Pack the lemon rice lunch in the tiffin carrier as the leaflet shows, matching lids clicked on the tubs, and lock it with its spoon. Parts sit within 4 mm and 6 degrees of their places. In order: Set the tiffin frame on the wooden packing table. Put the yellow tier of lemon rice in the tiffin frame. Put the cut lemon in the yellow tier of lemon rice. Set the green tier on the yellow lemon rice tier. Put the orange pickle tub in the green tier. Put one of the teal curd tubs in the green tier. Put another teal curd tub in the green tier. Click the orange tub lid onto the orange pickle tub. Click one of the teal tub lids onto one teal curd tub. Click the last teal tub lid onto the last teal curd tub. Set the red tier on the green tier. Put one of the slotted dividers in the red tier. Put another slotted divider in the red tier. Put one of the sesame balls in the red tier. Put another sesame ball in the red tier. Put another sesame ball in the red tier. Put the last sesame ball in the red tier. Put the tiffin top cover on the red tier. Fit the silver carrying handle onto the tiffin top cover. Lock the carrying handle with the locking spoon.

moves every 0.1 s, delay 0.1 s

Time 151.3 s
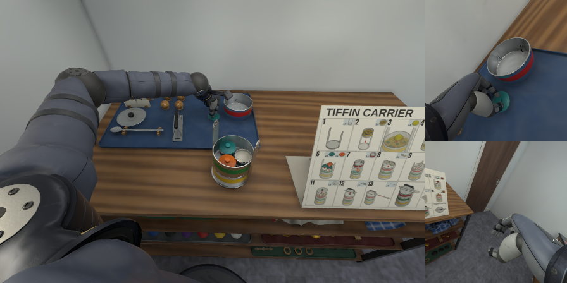C549 R640556197519594530585470543026t515526624i524567625m506567625r490540566l479539559e591590144 L503629405500600500460500408004t515468625i516441626m507457574r490460566l479461560e427559341 E530549

Lt502482494i503517493
Lm500500497r500500497
Lt502482494i503517494m500500497r500500497l501500497
Lt502483494m500500497
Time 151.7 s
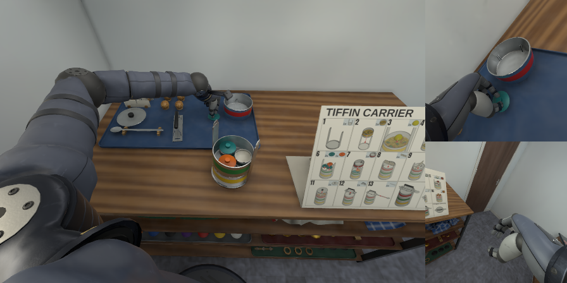C549 R640556197519594530585470543026t515526624i524567625m506567625r490540566l479539559e591590144 L503630405500600500460500408002t515467624i516442625m507457571r490460563l479461557e427559341 E530549

L500499499m500500497r500500497
L501494497m500500497r500500497l500500498
L502487493
L505479482500499500500i503517493m500500497r500499498l500500498
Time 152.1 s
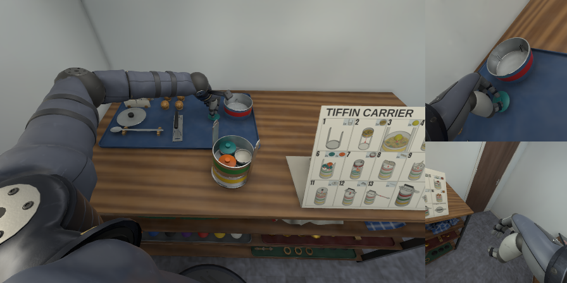C549 R640556197519594530585470543026t515526624i524567625m506567625r490540566l479539559e591590143 L504628404500600500460500408002t515466624i516442626m507456567r490461559l479461554e426558340 E530549

L509473471
L512469463m500500497r500499498l500499498e493486498
L513469458500499500500e493485498
L514469456e496486498
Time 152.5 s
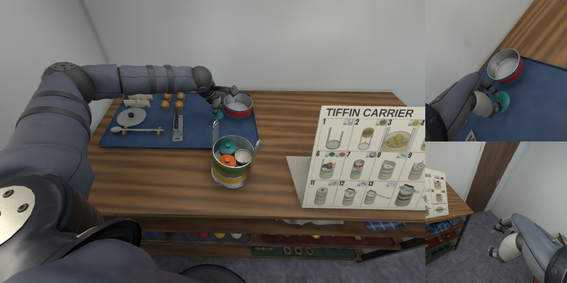C549 R640556197519594530585470543026t515526624i524567625m506567625r490540566l479539559e591590144 L507616391500600500461500408002t515466624i517442626m507456564r491460557l479460552e423553339 E530549

L515470456m500499499r499498499l500499499
L515470455499499501500
L515471454
L515472454499499500500
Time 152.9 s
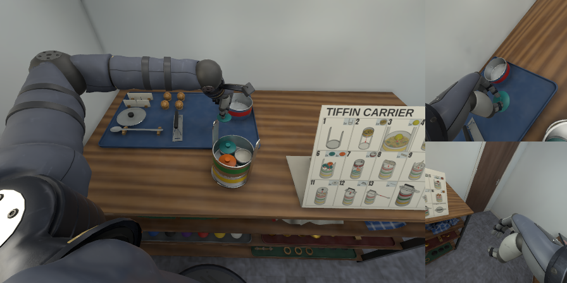C549 R640555197519594530585470543026t515526624i524567625m506567625r490540566l479539559e591589144 L514603372500600500462500407002t515466624i517442626m507455563r490458556l478459551e424548339 E530549

L515473453499499500500
L515474453e520483505
L516476453500499501500e525480506
L515480455
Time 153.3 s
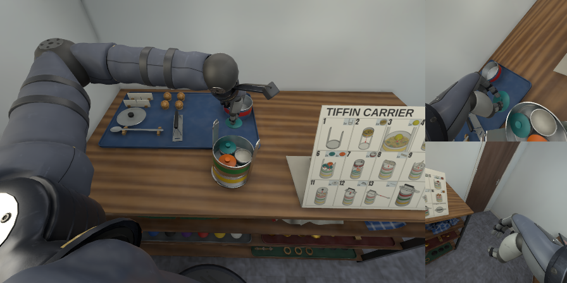C549 R640555197519594530585470543026t515526624i524567625m506567625r490540566l479539559e591589144 L519593354500600500463500407002t515466624i517442626m507455563r490458556l478459551e429544341 E530549

L513486459499499500500
L510495470
L506503481t503483494r500499500l500499500
L503504491
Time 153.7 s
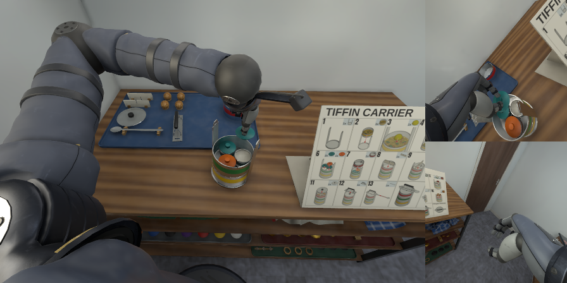C549 R640556197519594530585470543026t515526624i524567625m506567625r490540566l479539559e591589144 L524587337500600500465500406002t515466624i517442626m507455563r490458556l478459551e439538343 E530549

hold
hold
hold
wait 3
L498509500501500500500
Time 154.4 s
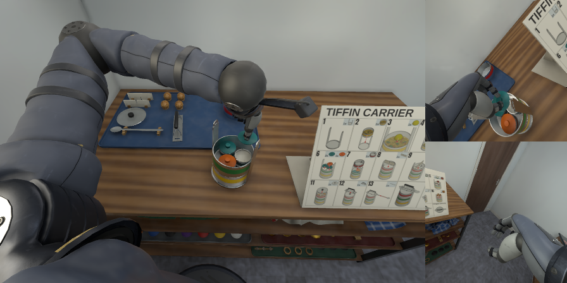C549 R640556197519594530585470543026t515526624i524567625m506567625r490540566l479539559e591589144 L525588335500600500465500406002t516466624i517442626m507455563r490457556l478458551e441538343 E530549

L496517501
L497522501
L499523501
L500523500501500500500e501508502
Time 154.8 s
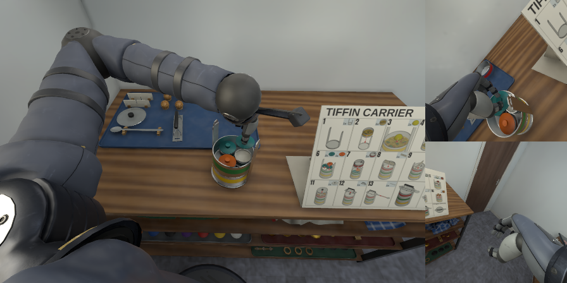C549 R640556197519594530585470543026t515526624i524567625m506567625r490540566l479539559e591589144 L524594335500600501465500406002t516466624i517442626m507455563r490457556l478458551e441542344 E530549

L500521499
L501517499
L501513500
L501509500
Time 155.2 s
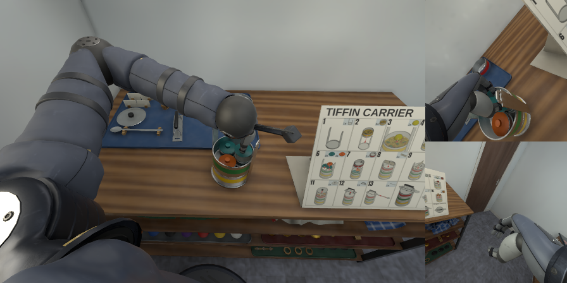C549 R640556197519594530585470543026t515526624i524567625m506567625r490540566l479539559e591589144 L525604335500600501465501406002t516466624i517442626m507455563r490457556l478458551e442546345 E530549

L501507500
L501506500t504483494
L501506500
L500506500
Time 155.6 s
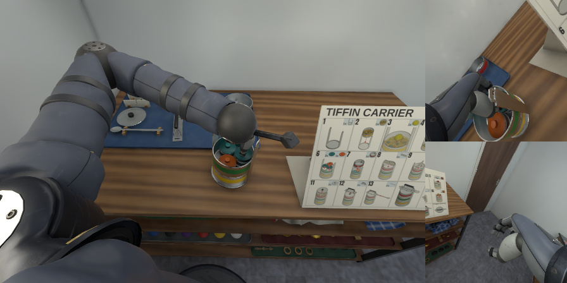C549 R640556197519594530585470543026t515526624i524567625m506567625r490540566l479539559e591589144 L525606335500600501465501406002t516466624i517442626m507455563r490457556l478458551e443548345 E530549

L500506500
L500507500
L500508500
L499511500
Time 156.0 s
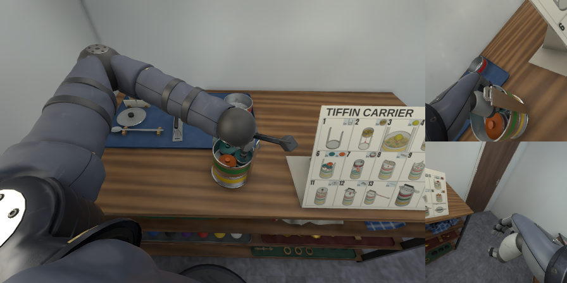C549 R640556197519594530585470543026t515526624i524567625m506567625r490540566l479539559e591589144 L525608335500600502465502406002t518466624i517443625m507455563r490457556l478458551e443549345 E530549

L499514500
Lt499483494
hold
L499507501
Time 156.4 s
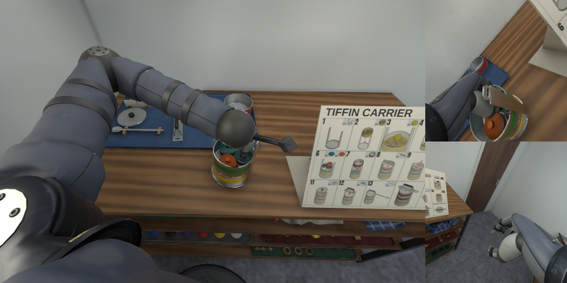C549 R640556197519594530585469543026t515526624i524567625m506567625r490540566l479539559e591590144 L526609336501600502465503406002t517466624i517442625m507455563r490457556l478458551e443550346 E530549

L499502500
L499501500
L499501500
hold
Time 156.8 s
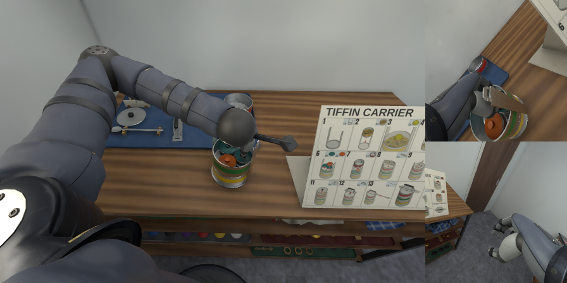C549 R640556197519594530585470543026t515526624i524567625m506567625r490540566l479539559e591589144 L525609335500600501465501406002t517466624i517442625m507455563r490457556l478458551e443549345 E530549

hold
hold
L499500500t501492498i501509497
L499498500t500499500i500500501
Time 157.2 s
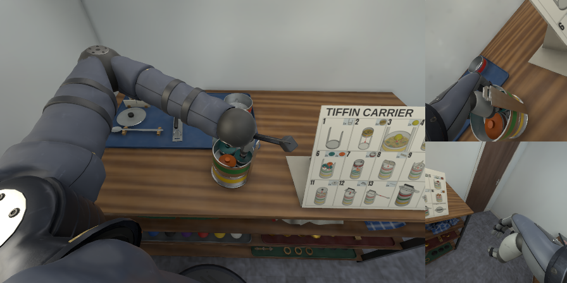C549 R640555197519594530585470543026t515526624i524567625m506567625r490540566l479539559e591589144 L525609335500600502465501406002t516466624i517442625m507455563r490457556l478458551e443550345 E530549

Lt500501500i500498500
Lt500502500i500497500
Lt500504500i500497499
Lt500505500i499494500m500500502r500501502l500501501
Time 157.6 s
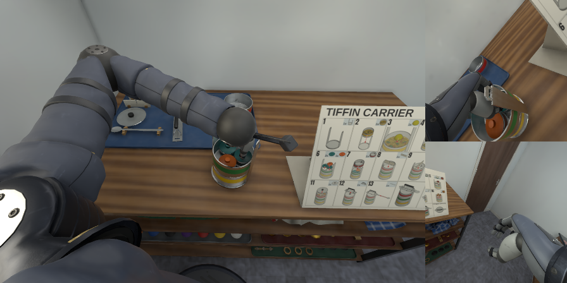C549 R640555197519594530585470543026t515526624i524567625m506567625r490540566l479539559e591589144 L525608335500600501465501406006t516469624i517439626m507455563r490457556l478458551e443549345 E530549

Li499495500m500501507r500500504l501503503
Lt499502500m500502508r500501504l500501504
Li499499500m500502505r500502507l501502504
Lm500501504l501501506
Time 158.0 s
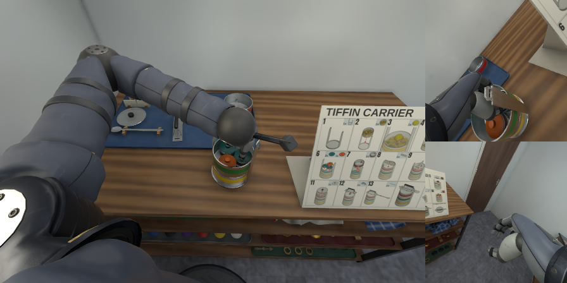C549 R640556197519594530585470543026t515526624i524567625m506567625r490540566l479539559e591589144 L525608335500600501465501406012t516473624i516434626m507457570r490458560l478460554e443549345 E530549

hold
Lr500500502l500500503
L500499500m499499502
L500492500r500500501e499493500
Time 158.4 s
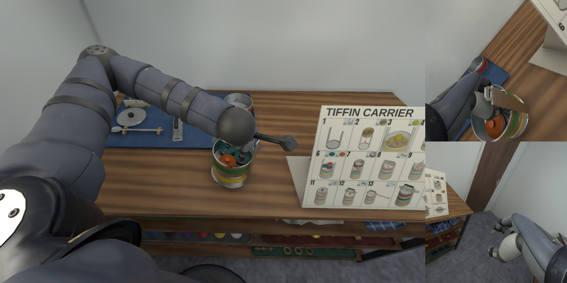C549 R640556197519594530585470543026t515526624i524567625m506567625r490540566l479539559e591589144 L525608335500600501465501406012t515473624i515434626m507458573r490460565l478461559e443549345 E530549

L500484501e499489499
L501477505500502500500m500499501e494485498
L501475509499505500500
L501484517499508500500
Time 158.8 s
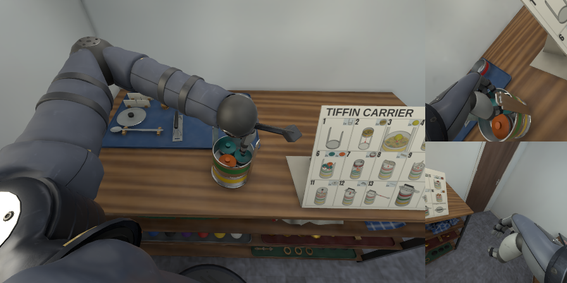C549 R640555197519594530585470543026t515526624i524567625m506567625r490540566l479539559e591589144 L525601337500600501463501407013t515473624i515434626m506457574r490460566l478461559e442545344 E530549

L501496523499510500500
L500501522499510500500
L500500517500508500500
L501499509
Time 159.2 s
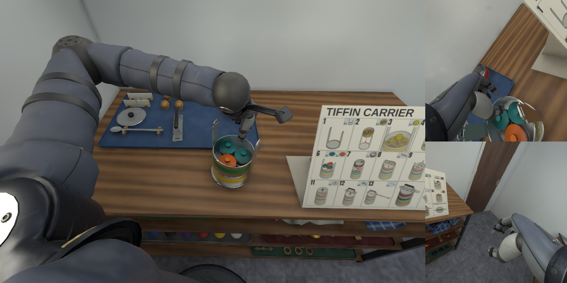C549 R640555197519594530585470543026t515526624i524567625m506567625r490540566l479539559e591589143 L526598346500600500449500414013t515473624i515434626m506456574r490460566l478461559e434544342 E530549

hold
L500500500
hold
hold
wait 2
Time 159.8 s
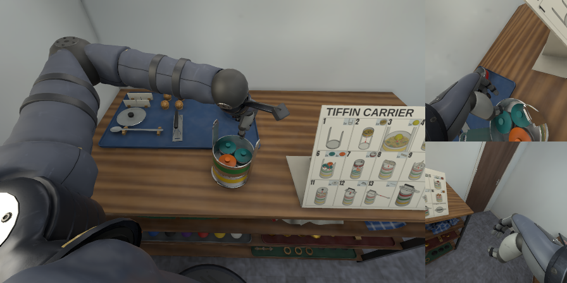C549 R640555197519594530585470543026t515526624i524567625m506567625r490540566l479539559e591589144 L526598346500600500449500414013t515473624i515434626m506456574r490460566l478461559e433545342 E530549

Lt500502501i500496500m500500501
Lt499516502i499480499m499498509r500501505l501500502
Lt499537498i500461495m498475534r498491529l501501515
Lt499552488i501451487m497435539r496456548l497479541
Lt500547481i503460485m499420523r494419536l492437539
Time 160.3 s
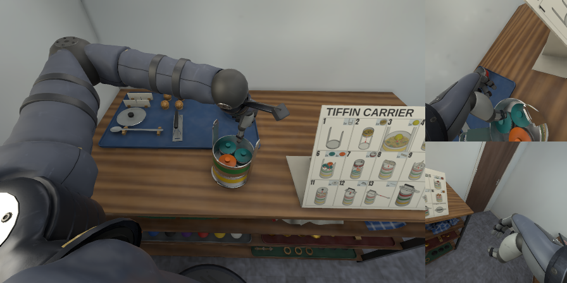C549 R640555197519594530585470543026t515526624i524567625m506567625r490540566l479539559e591589144 L526598346500600500449500414075t514506624i515397622m504435608r488452595l479462577e433545342 E530549

Lt500530483i503477489m500440503r498419510l489416509
Li504487491m501472493r501454494l493434485
Lt502507494i504493495m500489495r503483492l498470480
Lt501502497r502493496l500491491
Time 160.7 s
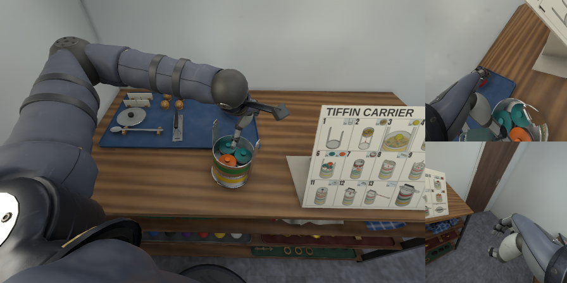C549 R640555197519594530585470543026t515526624i524567625m506567625r490540566l479539559e591589144 L526598346500600500449500414096t514535608i519373609m504375611r486376608l469380589e433545342 E530549

hold
L500501503t500496504i500505504m500504504r500502503l501503503
L501502509r500505504
L501504519i500505504m500505504l501503503
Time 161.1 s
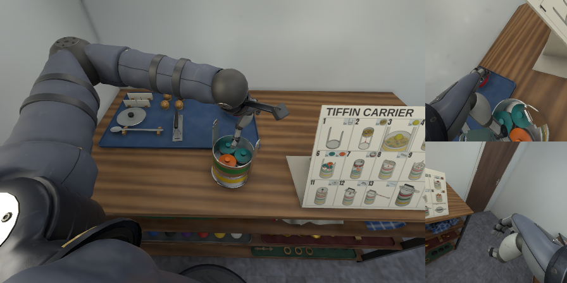C549 R640555197519594530585470543026t515526624i524567625m506567625r490540566l479539559e591589144 L526598347500600500449500414096t515534608i521373609m504372610r488372607l470378586e433545342 E530549

L502505530t500499501i500499500m500501500l501501501
L502507539t500496502i500502501m500501500e498503500
L503509545t500499501i500499500e501503501
L503510549t500496502i500503502m500502501e502503501
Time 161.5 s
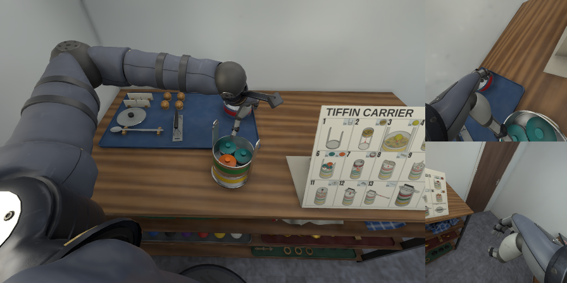C549 R640556197519594530585470543026t515526624i524567625m506567625r490540566l479539559e591590144 L527601361500600500449500414096t515531611i521375611m504375612r488375609l471380589e433547342 E530549

L503510550t500501500i500501501m500500501
L503509550t500499501i500502501
L503508550t500494504i500503502m500501501
L503510550t500501500i500499500m500500501
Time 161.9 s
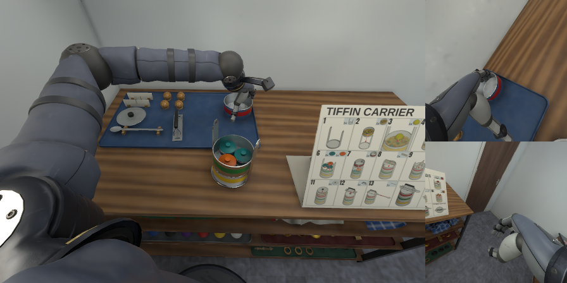C549 R640555197519594530585470543026t515526624i524567625m506567625r490540566l479539559e591589144 L528605383499600500449499414096t515530613i521377612m504375613r488375609l471380589e436548343 E530549

L503509550m501500500
L504509547i500498499m500499500e521505503
L504508542e523504503
L503507534
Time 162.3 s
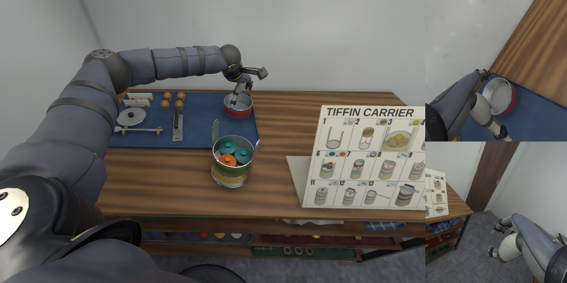C549 R640556197519594530585470543026t515526624i524567625m506567625r490540566l479539559e591590143 L529610405500600499449499414096t515531613i521376612m504375614r488375609l471380589e447552345 E530549

L502505525
L501503515
hold
L500499501
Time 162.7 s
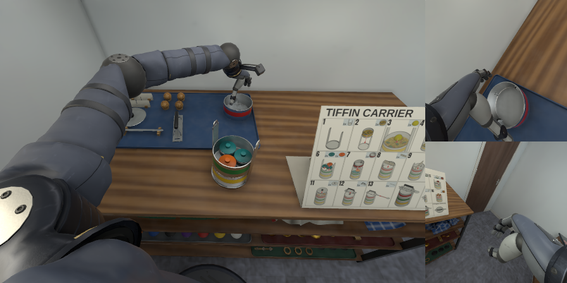C549 R640556197519594530585470543026t515526624i524567625m506567625r490540566l479539559e591590143 L530611413500600500449500414096t515531612i521376612m504375614r488375609l471380589e452554346 E530549

hold
hold
L500500500500501500500
hold
hold
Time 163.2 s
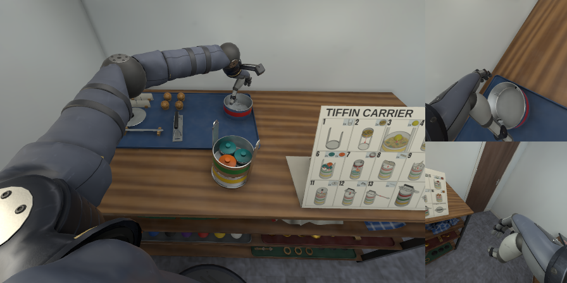C549 R640556197519594530585470543026t515526624i524567625m506567625r490540566l479539559e591590144 L530611413500600500448500414096t515531612i521376612m504375614r488375609l471380589e452554346 E530549

L500509500
L500518499
L500523499
L500523500
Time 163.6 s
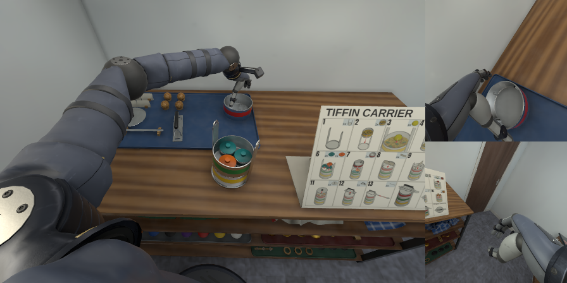C549 R640556197519594530585470543026t515526624i524567625m506567625r490540566l479539559e591590144 L530615413500600500448500415096t515531612i521376612m504375614r488375609l471380589e452556346 E530549

L500520500
L500514500
L500507500
hold
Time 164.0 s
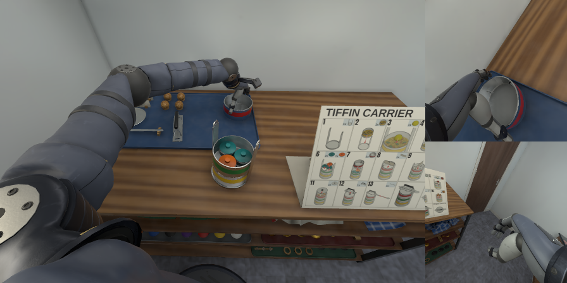C549 R640556197519594530585470543026t515526624i524567625m506567625r490540566l479539559e591590144 L530624413500600500448500415096t515531612i521376612m504375614r488375609l471380589e453561345 E530549

hold
Lt500496503i500505504m500505504r500503503l500501502
Lt500495503i500506504m500506504r500504504l501502502
Li500507504m500506504r500504504l501502503
Li500506504m500506504r500506504l501503503
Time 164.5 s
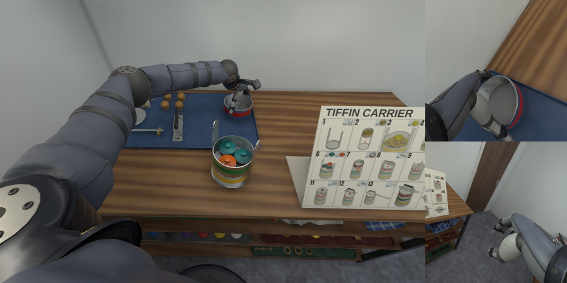C549 R640556197519594530585470543026t515526624i524567625m506567625r490540566l479539559e591590144 L530624413500600500448500415096t515528615i521381616m504380617r488378612l471381590e453561345 E530549

Lt500503498i500503502m500506504r500506504l500504503
Lt500504497i500499499m500506503r500506504l500505505
Lm500506503r500505503l500505504
Lt500500499i500501500m500501500r500506503l500506504
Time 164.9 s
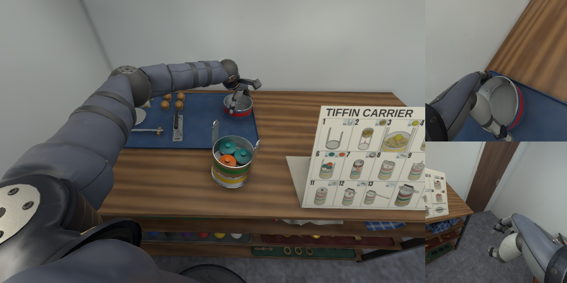C549 R640556197519594530585470543026t515526624i524567625m506567625r490540566l479539559e591590144 L530624413500600500448500415096t515530613i521383617m504386621r488385617l472387596e453561345 E530549

Lt500495503i500504502m500501500
Lt500490506i500507504m500502500
Lt500488506i500507503m500504500
Lt500492504m500506501
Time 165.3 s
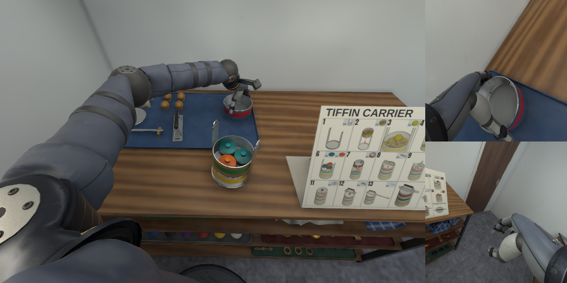C549 R640556197519594530585470543026t515526624i524567625m506567625r490540566l479539559e591590144 L530624413500600500448500415096t515527615i521385618m504386621r488390619l472393600e453561345 E530549

Lt500492503i500509504m500510503r500503502l500503502
Lt499494502r500502501
L500499500t498494502l500502502
L500493499t497495502r500503501
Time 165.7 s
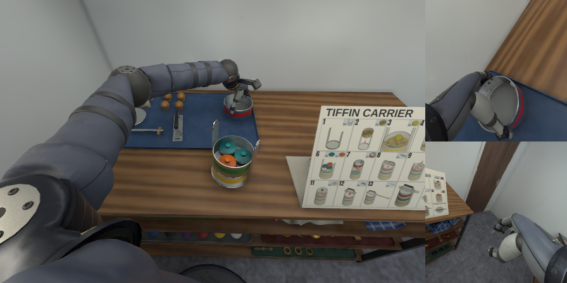C549 R640556197519594530585470543026t515526624i524567625m506567625r490540566l479539559e591590144 L530623413500600500448500415096t517522618i521386619m504387622r488390620l472395601e453560345 E530549

L502485497e499488501
L509475488500503500500
L516469477500506500500t497495501m501509502
L521467467500508500500
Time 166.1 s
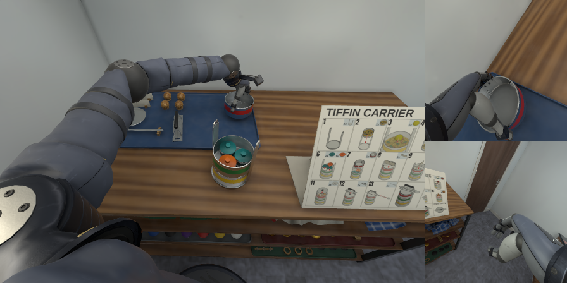C549 R640556197519594529585470543026t515526624i524567625m506567625r490540566l479539559e591589143 L533616409500600500446500416096t515523617i521387619m504388622r488391620l472395602e452555345 E530549

L521469460500509500500
L518472455500511500500
L513474452499512500500
L507475450499513500500i499510504m501510502r501504501e486486498
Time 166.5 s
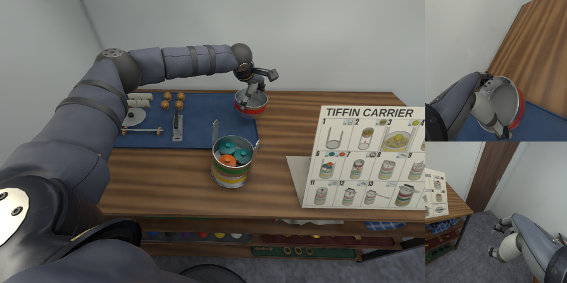C549 R640556197518594530585470543026t515526624i524567625m506567625r490540566l479539559e591589143 L541604392500600501434501425096t515522617i522386619m504387623r488390620l472395602e448549345 E530549

L502477448499513500500e483485497
L495479448500513500500e479487496
L489481448499514500500
L482484450499514500500
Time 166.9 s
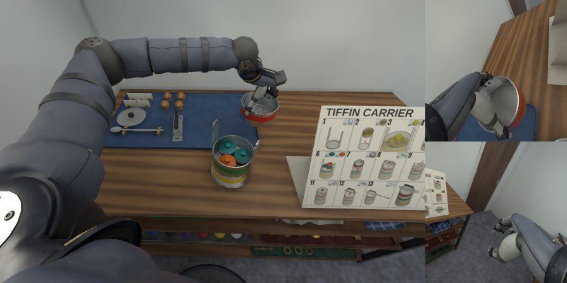C549 R640556197518594530585470543026t515526624i524567625m506567625r490540566l479539559e591590144 L541595372500600501422501437096t516522617i522386619m504387623r488391620l472395602e442545344 E530549

L475488452499513501500
L472492457499511500500
L472497464499510500500e468499489
L477505475499507500500
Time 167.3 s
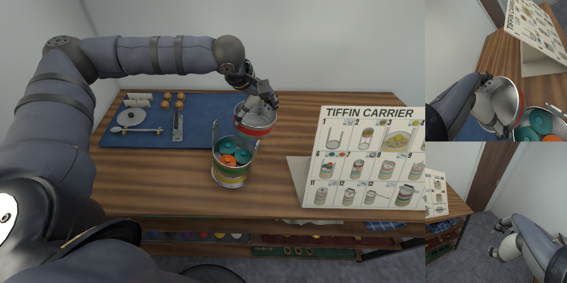C549 R640556197518594530585470543026t515526624i524567625m506567625r490540566l479539559e591590144 L532590352500600501412500453096t516522617i522386619m504388623r488391620l472395602e429544341 E530549

L485508486500504500500
L493507494
L498503498499501501500
hold
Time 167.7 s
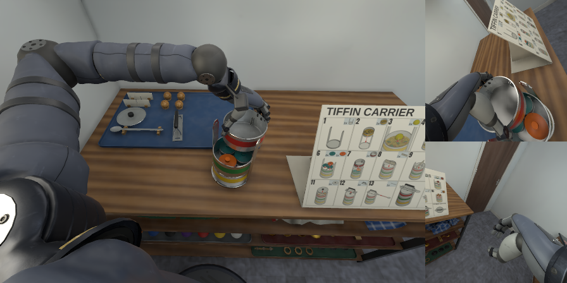C549 R640555197519594530585470543026t515526624i524567625m506567625r490540566l479539559e591589144 L525592344500600501409501459096t516522617i522386619m504388623r488391620l472395602e422544338 E530549

hold
hold
hold
hold
L495500494500500499500
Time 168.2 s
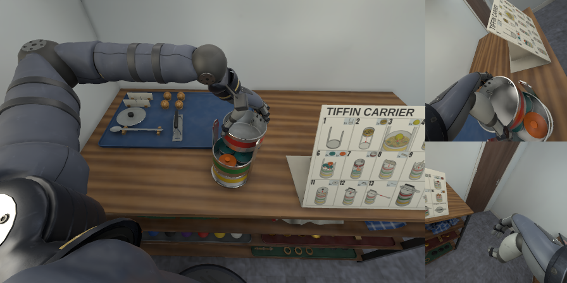C549 R640555197519594530585470543026t515526624i524567625m506567625r490540566l479539559e591589143 L525592344500600500409500459096t516522617i522386619m504388623r488391620l472395602e422544338 E530549

L490500487499500498500
L488501484
L488501484
L490502486
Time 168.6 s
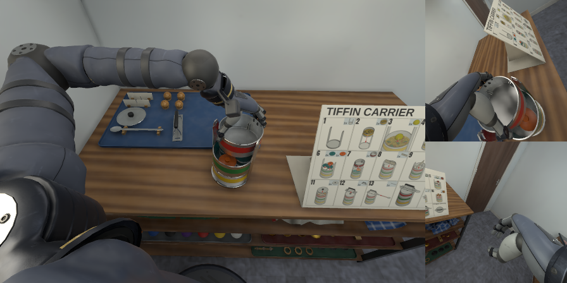C549 R640555197519594530585470543026t515526624i524567625m506567625r490540566l479539559e591589144 L521592339502600499409501459096t516522617i522386619m504388623r488391620l472395602e418545337 E530549

L492503489
L494504492
L496505494
L498506497
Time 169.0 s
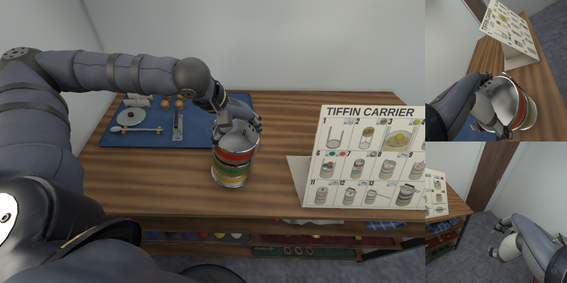C549 R640555197518594530585470543026t515526624i524567625m506567625r490540566l479539559e591589144 L518594335501600499409501459096t516522617i522386619m504388623r488391620l472395602e414546335 E530549

L499506499
L500504500
hold
hold
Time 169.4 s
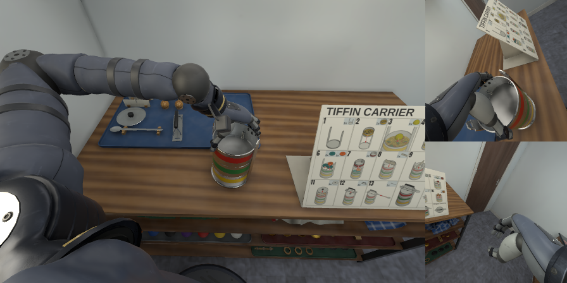C549 R640555197519594530585470543026t515526624i524567625m506567625r490540566l479539559e591589144 L518596334502600499409501459096t516522617i522386619m504387623r488391620l472395602e414547335 E530549

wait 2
Lt500498501i499505502m500505501r501502501
Lt499500500i500500501m500500501r500500501
Lt499501499i500499499m500498499r500498499l500498499
Lt501503498i500498498m500498498r500497498l500497498
Lt500504498i500498498m500497497r500496497l500496497
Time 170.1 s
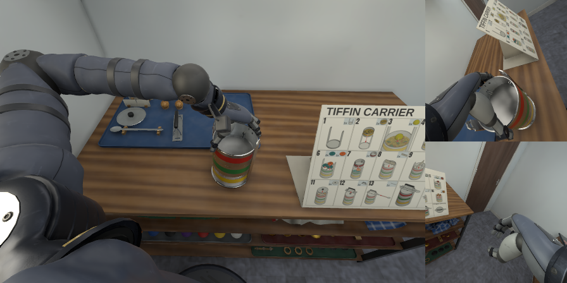C549 R640555197519594530585470543026t515526624i524567625m506567625r490540566l479539559e591589144 L518596334502600499409501459096t516523617i522383618m504385622r488389620l472394601e414547335 E530549

L500500500t499506496i500496496m500493493r500491493l501495496
Lt497505496l500490492
Lt499502498i499498498m500496496r500494495
Lt500498501m500499500
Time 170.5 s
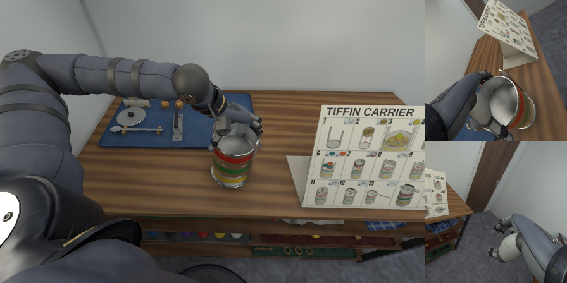C549 R640555197519594530585470543026t515526624i524567625m506567625r490540566l479539559e591589144 L517596334501600499409501459096t515529613i522380615m504380616r488381614l473391599e414547335 E530549

Ll499496497
hold
hold
hold
L500494500
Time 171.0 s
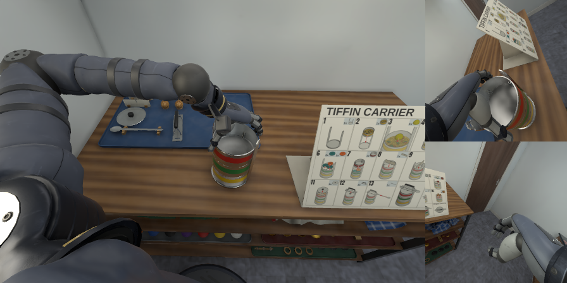C549 R640555197519594530585470543026t515526624i524567625m506567625r490540566l479539559e591589144 L517596334501600499409501459096t515527614i521379614m504378616r488379612l472384593e414547335 E530549

L499486501
L498480507500498500500
L497479512500497500500e497491498
L498485510e496491498
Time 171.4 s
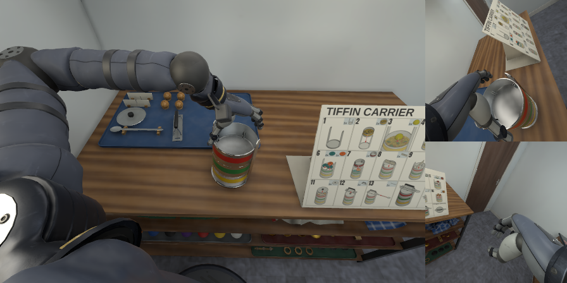C549 R640555197518594530585470543026t515526624i524567625m506567625r490540566l479539559e591589144 L517589337501600499410501457096t515527614i521379614m504379616r488379612l472384593e413545334 E530549

Le498495499
hold
hold
Li500501501
Lt500498501i501502502m500501500r500501501
